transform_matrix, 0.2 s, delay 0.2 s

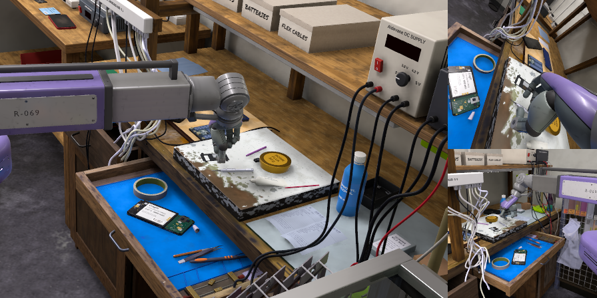R 554 411 180, 14 -7 -99, -34 93 -11, 9, tips 18 28 104, 17 68 105, 6 36 87, -8 32 78, -18 33 70. Camera 773 -900 934, -14 87 -48, 97 21 10
matrix: -0.929 -0.343 0.138 0.554 -0.355 0.932 -0.068 0.411 -0.105 -0.112 -0.988 0.180; gripper: 0.009; thumb: 0.018 0.028 0.104; index: 0.017 0.068 0.105; middle: 0.006 0.036 0.087; ring: -0.008 0.032 0.078; little: -0.018 0.033 0.070

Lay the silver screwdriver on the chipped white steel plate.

matrix: -0.893 -0.339 0.295 0.512 -0.383 0.918 -0.105 0.369 -0.235 -0.206 -0.950 0.203; index: 0.017 0.067 0.105; middle: 0.006 0.036 0.086
